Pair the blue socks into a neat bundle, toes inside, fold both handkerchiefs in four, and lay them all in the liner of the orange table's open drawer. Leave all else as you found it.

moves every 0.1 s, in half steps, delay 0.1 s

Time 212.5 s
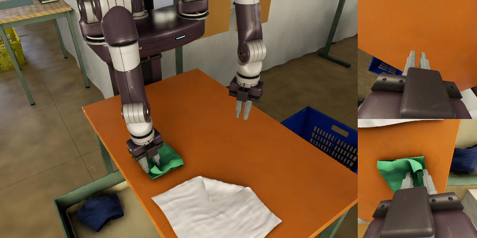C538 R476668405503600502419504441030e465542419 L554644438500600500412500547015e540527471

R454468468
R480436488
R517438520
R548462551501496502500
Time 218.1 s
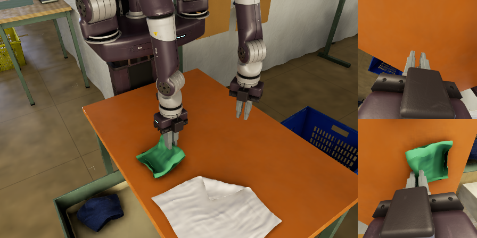C538 R492656419497600497419496442011e482533434 L554644438500600500412500547015e540527471

R490422454498470491500
R487430448495464494500
R487438448493462498500
R489444449492462499500
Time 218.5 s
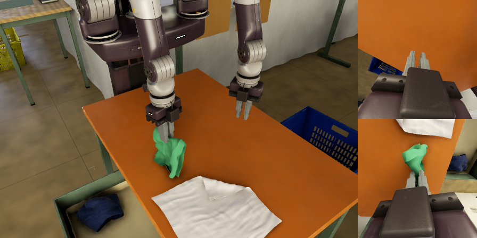C538 R490641409503600496433499426011e474520433 L554644438500600500412500547015e540527471

R490448454492464499500
R492468472494476500497
R497488490
hold
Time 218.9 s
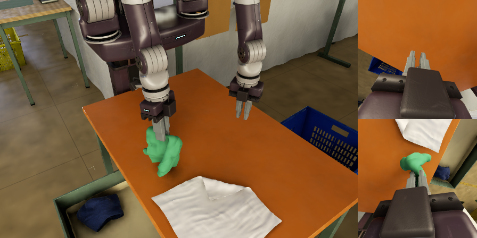C538 R488633401505600492450496414010e468514434 L554644438500600500412500547015e540527471

hold
hold
hold
hold
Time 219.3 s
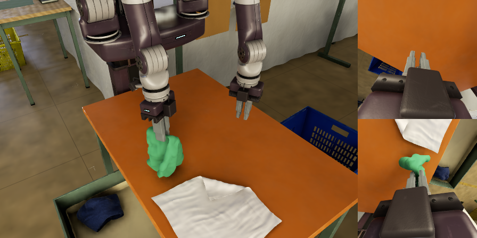C538 R489633401505600492450496414010e468514434 L554644438500600500412500547015e540527471

hold
hold
hold
hold
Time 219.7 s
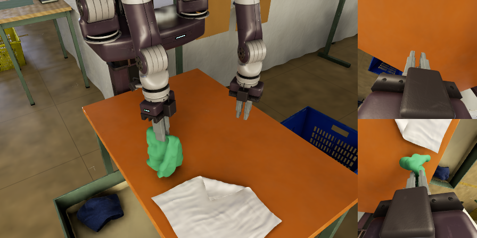C538 R489633401505600492450496414010e468514434 L554644438500600500412500547015e540527471

hold
hold
hold
hold
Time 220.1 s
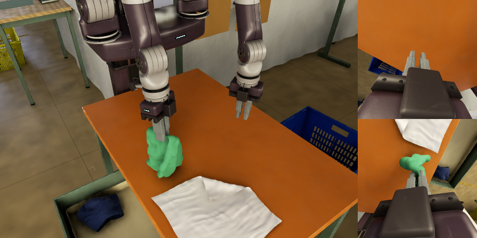C538 R489633401505600492450496414010e468514434 L554644438500600500412500547015e540527471

hold
hold
R513486534507508505500
R526474565515514508500
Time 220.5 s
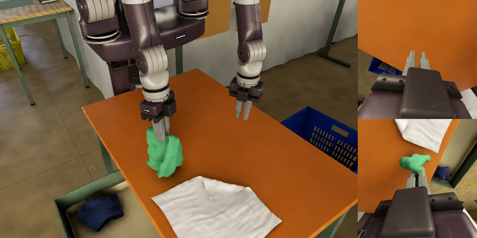C538 R489633401505600493449496414010e468514434 L554645438500600500412500547015e540527471

R535476585514518507500
R539488595508520504500
R537496600504520502500
R537500600503520500500
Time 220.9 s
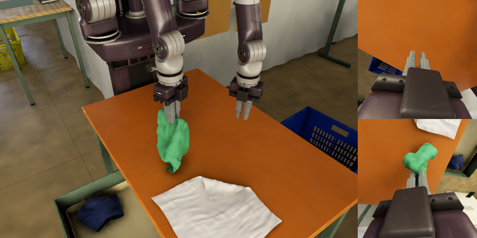C538 R496629419500600500438499421011e473510442 L554644439500600500412500547015e540527471

R538502601502520499500
R538502601502520499500
R537500600502520499500
R533502592502518499500
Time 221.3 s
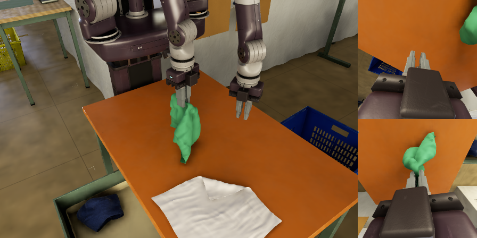C538 R504629439499600500427499431011e480508453 L554645438500600500412500547015e540527471

R523510564502514499500
R512522529502508499500
R501542489502504499500
R489562457
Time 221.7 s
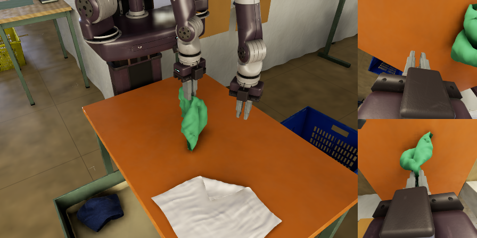C538 R509633450500600500422500438011e486509461 L554644439500600500412500547015e540527471

R482572439
R482572432
R480568427
R481566425
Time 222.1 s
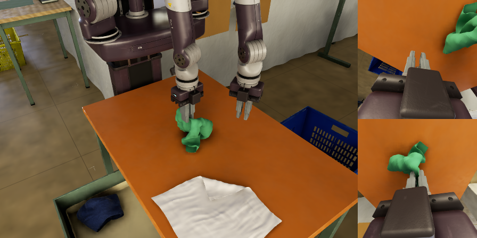C538 R506648437500600501421500438011e489522449 L554645438500600500412500547015e540527471

R481566425
R482562426
R485552439
R488538455
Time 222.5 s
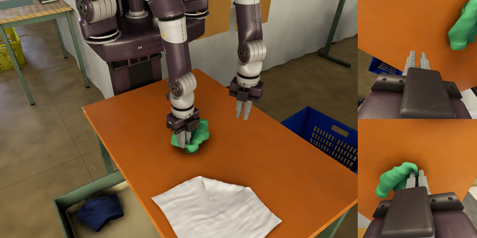C538 R502662421500600501421501438011e488536436 L554645438500600500412500547015e540527471

R492520475
hold
R498498501
hold
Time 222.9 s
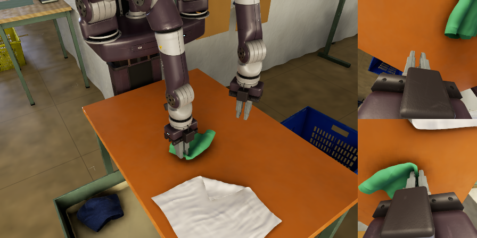C538 R501666417500600500421500438011e486541431 L554644439500600500412500547015e540527471

hold
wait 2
R498498501500500500513
hold
hold
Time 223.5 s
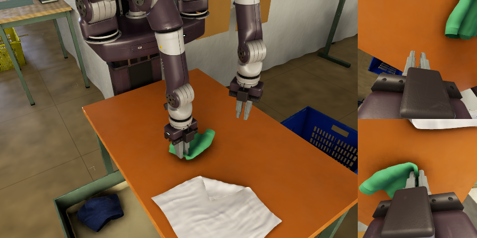C538 R501666417500600500422500438024e486541431 L554645438500600500412500547015e540527471

hold
R500494503
R500468503
R501442507500496500500
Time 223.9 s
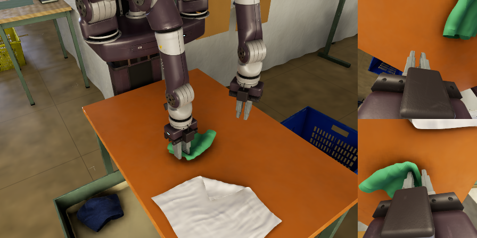C538 R501665417500600500421500438024e486539432 L554645438500600500412500547015e540527471

R500436528500476500500
R500446552498458501500e509444532 Le500502500
R502466567498446501500
R504486573501442502500
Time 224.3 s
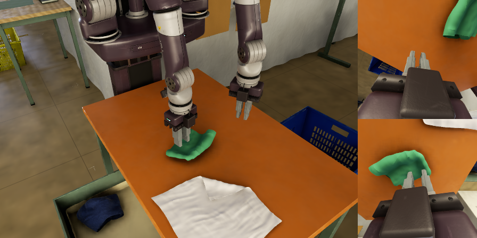C538 R501654422500600500432500427024e486529437 L554645439500600500412500547015e540527471

R503504578501442502500
R503512578500450500500
R502524567500468500500
R500530552502484499500
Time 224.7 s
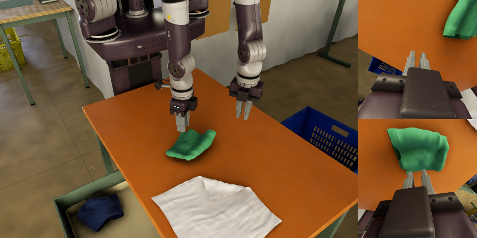C538 R502653438500600500466499406024e491527445 L554645438500600500412500547015e540527471

R499520530
R498508513500500500500
hold
hold
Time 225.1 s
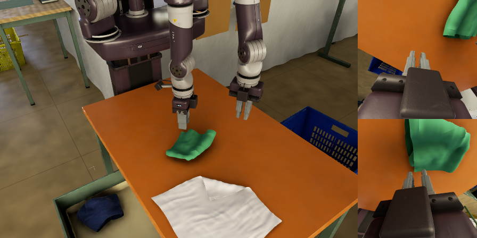C538 R503657444500600500473500404024e495531449 L554645439500600500412500547015e540527471

hold
hold
R497498500
hold
hold
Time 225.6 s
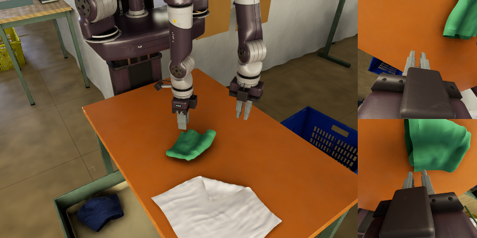C538 R502658444500600500473500404024e495531449 L554645439500600500412500547015e540527471

hold
R494514502500512500503e493518504 Le502502499
R491530502500524500500e491534502 Le502502499
R490538503500526500500e503540495
R493538504500522500500
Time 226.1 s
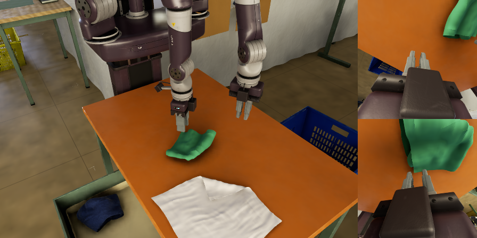C538 R502662444500600500463500407027e494536448 L554645439500600500412500547015e540527471

R496534501500514500500
R498530501
R498522501
R497514503
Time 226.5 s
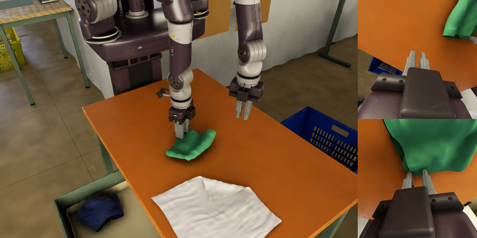C538 R501668444499600500455500411027e496541447 L554645438500600500412500547015e540527471

R497508503
R498508501500500500497
R498508501500500500509
hold
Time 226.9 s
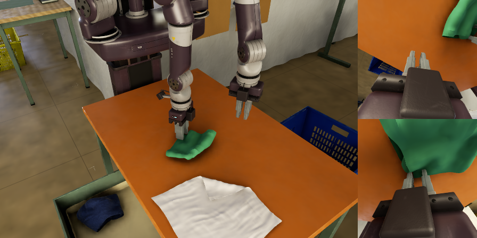C538 R501670444500600500455500411025e496542447 L554644439500600500412500547015e540527470

hold
hold
R496508501501500502495
hold
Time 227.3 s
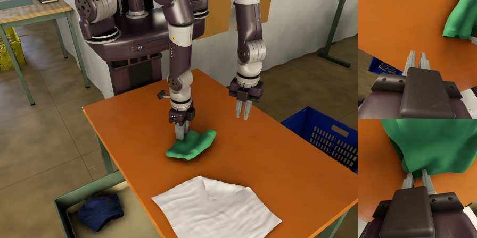C538 R501670445500600499455500411023e496542447 L554645439500600500412500547015e540527470

R497508503500500500495
hold
R497508503501498502495
hold
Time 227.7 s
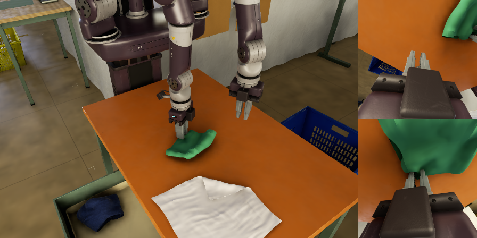C538 R501670444500600499455499411011e497542447 L554645439500600500412500547015e540527471

R497508503503500500497
hold
R497508503501500502497
hold
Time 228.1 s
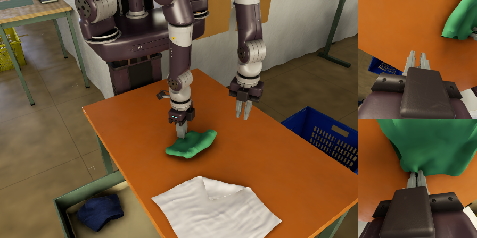C538 R501670444500600499455499411007e496542447 L554644439500600500412500547015e540527471

hold
hold
R497508503501500502497
hold
